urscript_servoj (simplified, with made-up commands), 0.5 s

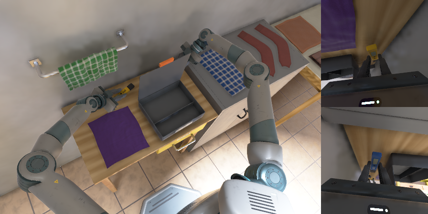R joints 97 41 -117 49 -28 75 -93, 756 -330 70, 3 67 -75, -100 5 0, 28. L joints 99 27 -120 83 -37 20 -60, 766 -2 60, 30 -73 -61, 95 28 14, 29. Torso joints 649. Base. Camera 200 199 1054, 35 -31 -89, -51 -85 9
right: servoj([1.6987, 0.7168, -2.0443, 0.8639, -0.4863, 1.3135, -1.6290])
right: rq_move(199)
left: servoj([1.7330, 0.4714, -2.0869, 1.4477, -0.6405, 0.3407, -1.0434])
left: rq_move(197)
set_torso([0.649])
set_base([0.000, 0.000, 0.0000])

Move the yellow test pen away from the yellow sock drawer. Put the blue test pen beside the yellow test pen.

right: servoj([1.9139, 1.0349, -2.1645, 1.1957, -0.5663, 1.0901, -1.3421])
right: rq_move(207)
left: servoj([1.7979, 0.7039, -2.0750, 1.6913, -0.6814, 0.4284, -1.1192])
left: rq_move(207)
set_torso([0.650])
set_base([0.000, 0.000, 0.0003])
